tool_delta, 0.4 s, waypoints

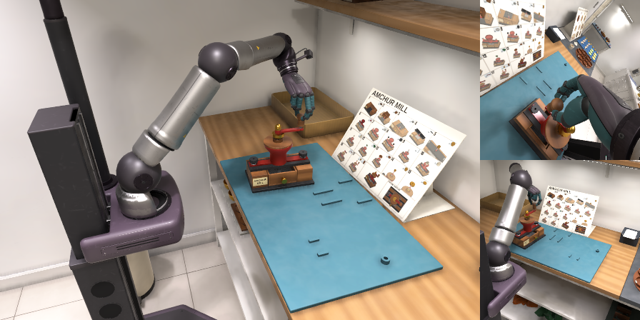R 177 499 1114, -3 100 -3, 50 -1 -87, 24, tips 14 27 124, 24 66 125, 6 66 125, -10 43 56, -22 42 51. Base. Camera 748, -3 51 86, 100 5 0

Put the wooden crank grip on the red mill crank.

R500500506500500500485t502520494i499490497m501489496r500499500l500500500 B500500500
